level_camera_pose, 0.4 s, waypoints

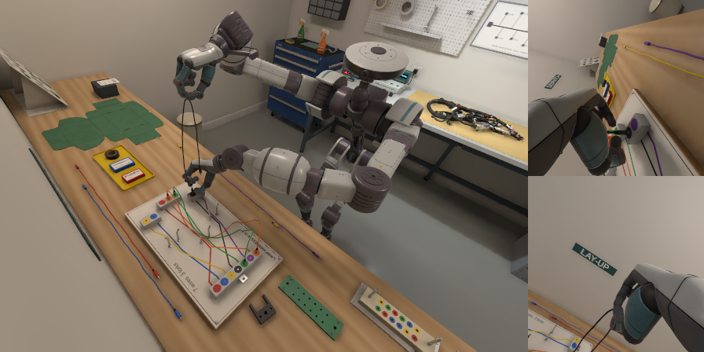R -187 322 659, -29 91 -31, -62 -42 -66, 0, tips 24 51 134, 28 65 135, 9 56 79. L -212 700 660, -45 79 -42, 73 5 -68, 10, tips 24 -36 134, 26 -79 135, 9 -54 93. Base. Camera 777, 7 67 74, 99 -11 0
R453580415471591469438458434000t500500500i500500500m500500500 L447675415455579458573505432010t500500500i500500500m500500500 B500500500

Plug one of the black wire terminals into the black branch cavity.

Rt504522486i504481487 L447675415455579458573505432006t500496499i500503500
